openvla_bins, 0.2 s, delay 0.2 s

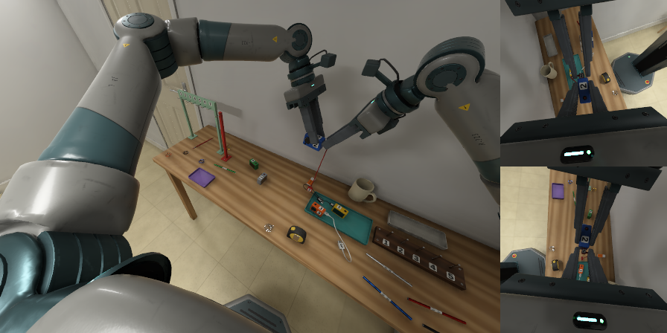R 239 -74 500, -30 32 90, 70 -57 44, 21. L 210 -91 522, 39 83 39, -70 54 -46, 25. Base. Head 25 45. Camera 715, 0 -70 -71

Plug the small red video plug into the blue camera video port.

133 123 114 128 128 128 41 128 128 128 128 128 128 0 128 128 128 128 128
